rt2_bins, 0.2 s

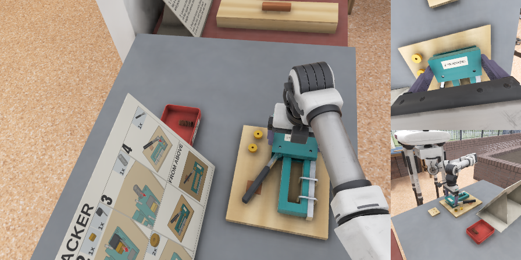R 636 -39 54, 1 -5 -100, -99 -10 -1, 100. Base. Camera 639 393 741, 28 -49 -83, -94 -33 -13

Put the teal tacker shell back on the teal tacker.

0 128 128 125 130 128 128 47 128 128 128
